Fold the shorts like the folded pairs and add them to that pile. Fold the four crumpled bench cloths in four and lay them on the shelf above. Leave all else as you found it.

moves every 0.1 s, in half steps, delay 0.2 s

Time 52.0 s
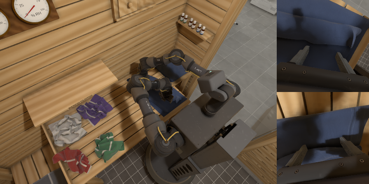C558 R514789458500600500430501571100e569690443 L564789417518596523579500438080e499693387

R517510525e515512512 L528506529505502497500
R526502529e523498520 L530500532507502496500
R531500531e527498527 L530500532504500496500
R533500530 L530500532504500496500
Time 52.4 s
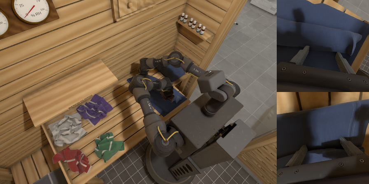C558 R516793462500600500430500571100e569696443 L568792421520595525578500438080e502696389

R533500530 L529498530504500496500
R533500530 L529498530
R532500529 L529498530505502497500
R532500529 L529500530505502497500e522518504
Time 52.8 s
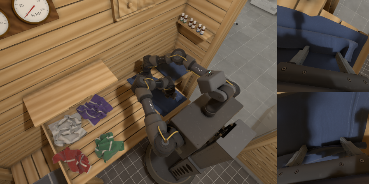C558 R522793468500600500430500571100e574695448 L574792427522593528578500438080e506698390

R533500530500498500500 L530500529506502495500e514528502
R533500530498498501500 L530500532506500495500e514528502
R530500529497498504500 L530500532506502495500
R530498529497498504500 L531498531508502494500
